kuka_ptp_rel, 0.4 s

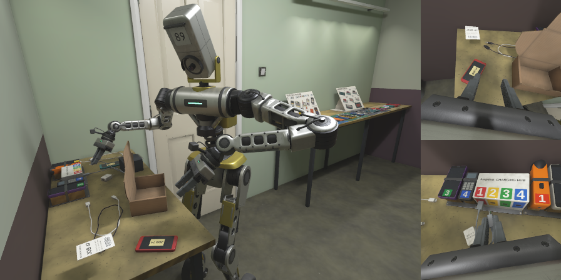R joints -48 36 53 114 -111 56 -19, 284 -542 90, 66 -6 -75, -10 -99 -1, 11. L joints 60 70 -85 139 -145 40 41, 383 120 155, 54 -54 -64, -71 -71 0, 46. Torso joints 439. Base. Camera 892 573 523, -80 -52 -29, -53 85 -3

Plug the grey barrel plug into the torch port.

R: PTP_REL {A1 2.77, A2 0.06, A3 3.56, A4 -11.04, A5 -4.90, A6 -2.05, A7 6.02}
R: GRIP(0.1)
